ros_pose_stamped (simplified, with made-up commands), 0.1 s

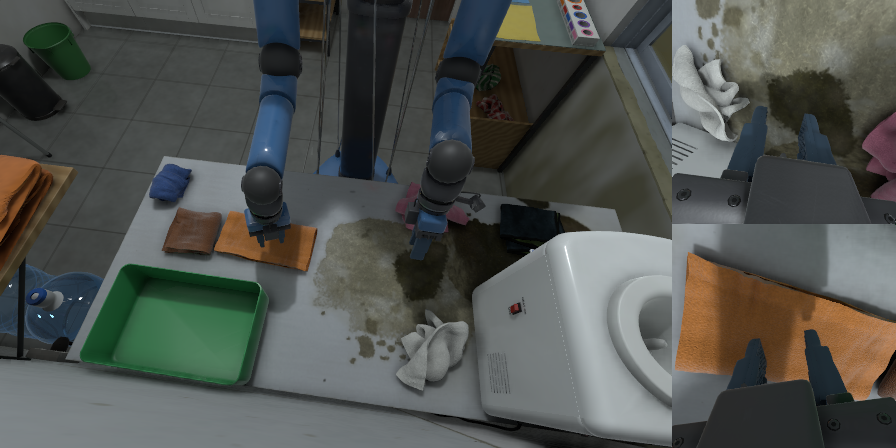R 520 -190 814, 7 -7 -100, 42 -90 9, 38. L 527 161 902, 34 -1 -94, -94 1 -34, 32. Base. Camera 823 6 1540, -45 -5 -89, -14 99 2
right_pose: {position: {x: 0.5198, y: -0.1896, z: 0.8144}, orientation: {x: 0.975, y: 0.217, z: 0.024, w: 0.043}}
right_gripper: {position: 0.0382}
left_pose: {position: {x: 0.5272, y: 0.1612, z: 0.9017}, orientation: {x: -0.694, y: 0.699, z: -0.122, w: 0.118}}
left_gripper: {position: 0.0318}
base: {forward: 0.0000, left: 0.0000, turn_left: 0.000}

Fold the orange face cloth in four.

right_pose: {position: {x: 0.5168, y: -0.1690, z: 0.8121}, orientation: {x: 0.988, y: 0.144, z: 0.015, w: 0.048}}
left_pose: {position: {x: 0.5273, y: 0.1604, z: 0.9013}, orientation: {x: -0.694, y: 0.699, z: -0.121, w: 0.119}}
base: {forward: 0.0000, left: -0.0001, turn_left: 0.000}
